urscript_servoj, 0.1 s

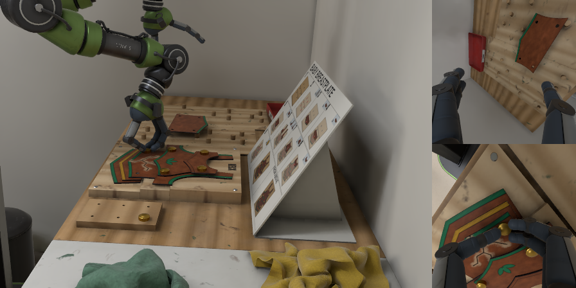R joints -31 6 68 -9 -113 -15, 369 -66 4, -1 1 -100, 71 71 0, 10, tips 0 -13 127, 12 15 131, -12 13 130. L joints 7 -13 121 0 -111 0, 442 269 196, 58 8 -81, -80 -11 -59, 126, tips 0 75 145, 12 -74 147, -12 -74 147. Torso joints 832. Base. Camera 465 -1261 453, 6 94 -33, 100 -5 4
servoj([-0.5403, 0.1032, 1.1929, -0.1634, -1.9726, -0.2616]) # right
rq_move(234) # right
set_thumb([0.000, -0.013, 0.127]) # right
set_index([0.012, 0.015, 0.131]) # right
set_middle([-0.012, 0.013, 0.130]) # right
servoj([0.1284, -0.2312, 2.1063, -0.0037, -1.9417, 0.0071]) # left
rq_move(0) # left
set_thumb([0.000, 0.075, 0.145]) # left
set_index([0.012, -0.074, 0.147]) # left
set_middle([-0.012, -0.074, 0.147]) # left
set_torso([0.832])
set_base([0.000, 0.000, 0.0000])

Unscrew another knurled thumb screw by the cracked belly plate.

servoj([-0.6481, 0.0440, 1.2614, -0.4899, -1.8128, -0.7786]) # right
rq_move(255) # right
set_thumb([0.000, -0.010, 0.126]) # right
set_index([0.012, 0.011, 0.128]) # right
set_middle([-0.012, 0.011, 0.128]) # right
set_base([0.000, 0.000, 0.0001])
